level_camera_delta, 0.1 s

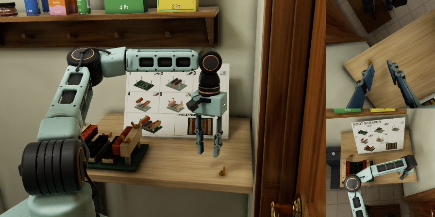R 120 504 978, -1 100 -1, -88 -1 47, 40. Base. Camera 1414, -2 35 94, 100 5 0

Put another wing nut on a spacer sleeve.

R533517494501515499500
